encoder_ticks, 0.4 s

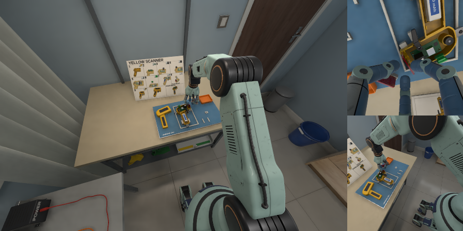R joints -1 45 74 0 54 -52, 595 7 890, 0 0 -100, 61 79 0, 22, tips 0 -19 147, 16 9 146, -16 9 147. Torso joints 273. Base. Camera 45 200 1512, 58 -8 -81, -13 -99 0
2041,2555,2887,2049,2659,1457,22,0,-19,147,16,9,146,-16,9,147,273,0,0,2048

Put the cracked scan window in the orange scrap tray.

2041,2579,2892,2049,2629,1457,22,0,-19,147,17,9,146,-16,9,147,273,0,0,2048
